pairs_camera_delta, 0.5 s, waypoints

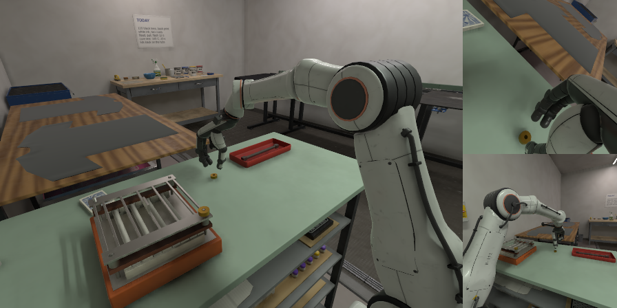R -68 33 886, 5 92 40, -79 -21 58, 36, tips 21 37 176, 34 95 178, 9 95 178, -14 57 94, -30 56 85. Base. Camera 468, -2 -91 -42

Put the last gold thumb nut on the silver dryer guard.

position x=+1 y=+44 z=+20 rotation rx=+0.8 ry=+0.0 rz=+0.3 grip=+1 thumb thumb_x=+0 thumb_y=+0 thumb_z=+0 index index_x=+0 index_y=+0 index_z=+0 middle middle_x=+0 middle_y=+1 middle_z=+0 ring ring_x=+0 ring_y=+0 ring_z=+0 little little_x=+0 little_y=+0 little_z=-1 | base forward=+0 left=+0 turn_left=+0.0
